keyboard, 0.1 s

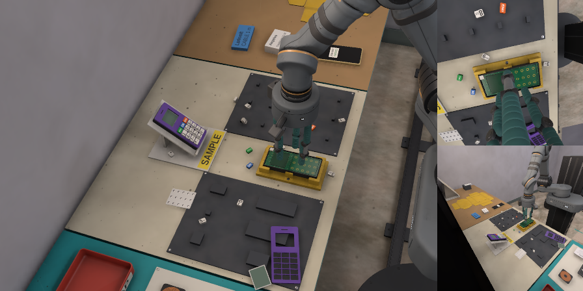R 106 984 807, -1 100 0, 98 0 18, 44. Camera 1830, -5 76 65, 100 7 0

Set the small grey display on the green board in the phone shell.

> a2 r2 s5
